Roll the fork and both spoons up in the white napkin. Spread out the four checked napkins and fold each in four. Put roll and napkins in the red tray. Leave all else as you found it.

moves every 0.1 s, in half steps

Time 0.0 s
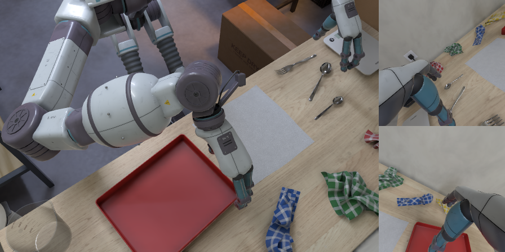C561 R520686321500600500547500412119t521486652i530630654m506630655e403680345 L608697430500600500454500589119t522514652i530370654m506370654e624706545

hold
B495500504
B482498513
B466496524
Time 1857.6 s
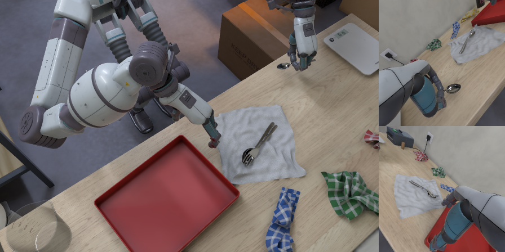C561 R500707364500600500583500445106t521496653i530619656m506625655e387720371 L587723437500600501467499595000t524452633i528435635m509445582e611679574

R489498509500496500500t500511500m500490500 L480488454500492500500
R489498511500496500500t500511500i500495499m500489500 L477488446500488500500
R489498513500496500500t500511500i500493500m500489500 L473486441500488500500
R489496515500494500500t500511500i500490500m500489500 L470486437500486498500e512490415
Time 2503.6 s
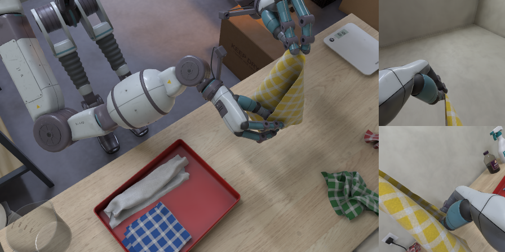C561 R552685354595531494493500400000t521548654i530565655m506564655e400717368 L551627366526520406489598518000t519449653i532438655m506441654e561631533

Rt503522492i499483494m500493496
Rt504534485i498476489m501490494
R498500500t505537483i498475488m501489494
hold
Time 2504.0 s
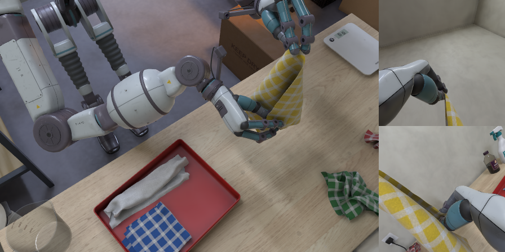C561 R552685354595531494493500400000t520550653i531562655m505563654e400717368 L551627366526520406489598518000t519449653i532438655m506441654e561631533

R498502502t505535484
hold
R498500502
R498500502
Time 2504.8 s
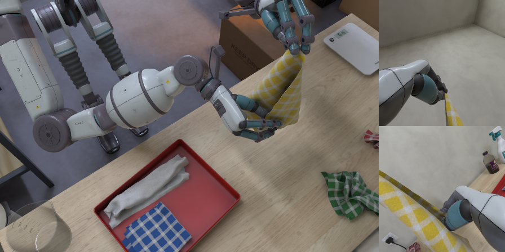C561 R551685355595531494493500400000t520550653i530562655m505563654e400718368 L551627366526520406489598518000t519449653i532438655m506441654e561631533

hold
hold
hold
hold
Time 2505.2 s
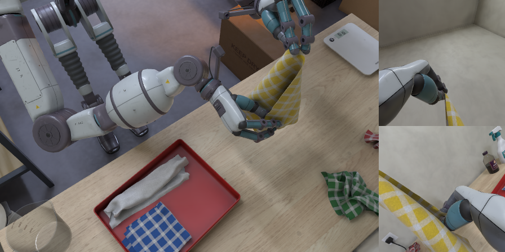C561 R551685355595531494493500400000t520550653i530562655m505563654e400718368 L551627366526520406489598518000t519449653i532438655m506441654e561631533

Re499490492
R500498502e495468471
Re490448453
R500500500e491440449
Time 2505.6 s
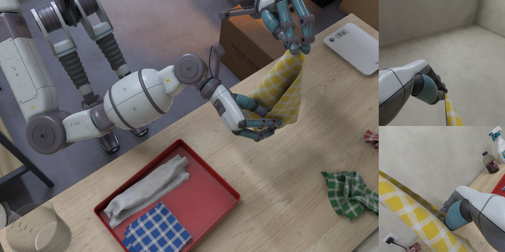C561 R551685355595531493493500400000t520550653i530562655m505563654e399712363 L551627366526520406489598518000t519449653i532438655m506441654e561631533

Re493438451
Re492434453
Re494432455
R500500500e496430459
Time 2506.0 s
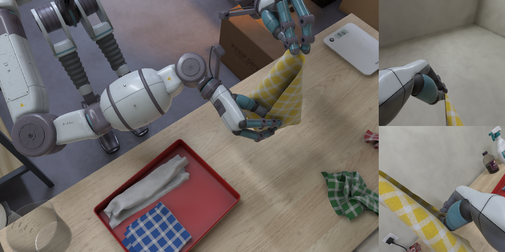C561 R551685355595530493493500400000t520550653i530562655m505563654e397699354 L551627366526520406489598518000t519449653i532438655m506441654e561631533

Re497430464
R500500500e499428466
Re501438472
hold
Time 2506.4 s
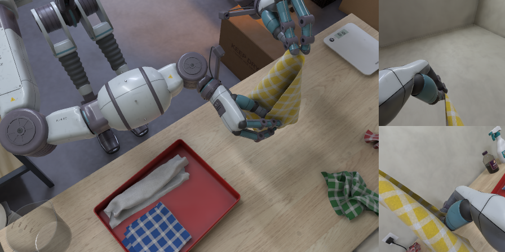C561 R551685355595530493493500400000t520550653i530562655m505563654e397686347 L551627366526520406489598518000t519449653i532438655m506441654e561631533

hold
hold
hold
hold
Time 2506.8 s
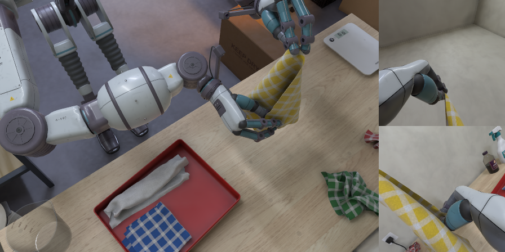C561 R551685355595531493493500400000t520550653i530562655m505563654e397684346 L551627366526520406489598518000t519449653i532438655m506441654e561631533

hold
hold
hold
hold
hold
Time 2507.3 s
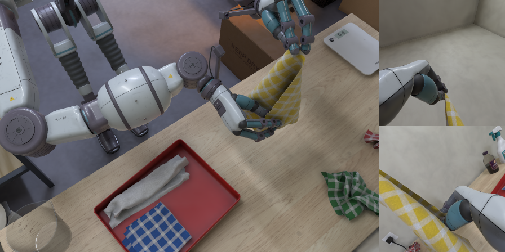C561 R551685355595531493493500400000t520550653i530562655m505563654e397684346 L551627366526520406489598518000t519449653i532438655m506441654e561631533

hold
hold
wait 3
Re500500500 Le502516502
Le502530504
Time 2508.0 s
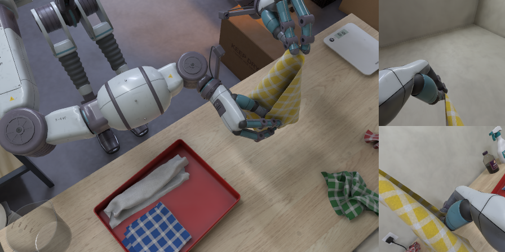C561 R551685355595531493493500400000t520550653i530562655m505563654e397684346 L551627366527521406489598518000t519449653i532438655m506441654e561632533

Le502534504
Le502534504
Le502534504
Re500496498 Le500534502
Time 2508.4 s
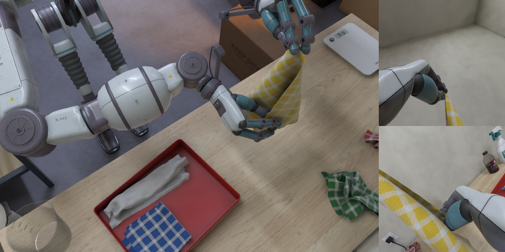C561 R551686355595531493493500400000t520550653i530562655m505563654e397685346 L551628366526521406489598519000t519449653i532438655m506441654e561639534

Le500532500
Le500530502
Le500534502
Le500532502
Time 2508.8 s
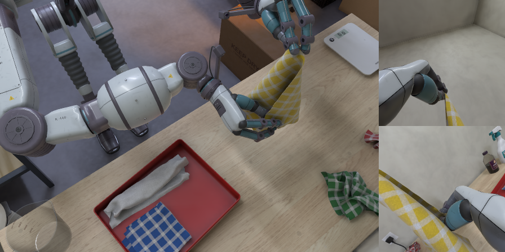C561 R551685355595531493493500400000t520550653i530562655m505563654e397684346 L551627366526521406489598518000t519449653i532438655m506441654e561646534

Le500532502
L500500500e498534498
Le498532498
Le498530500
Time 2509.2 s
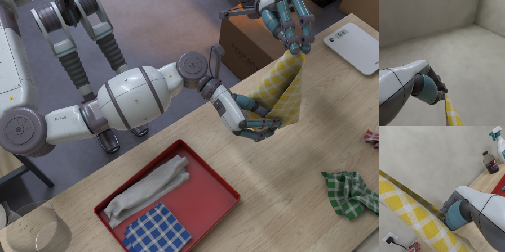C561 R551685355595531493493500400000t520550653i530562655m505563654e397684346 L551627366526521406489598518000t519449653i532438655m506441654e561652534

Le496536496
Le496536498
Le496534496
Le496534496
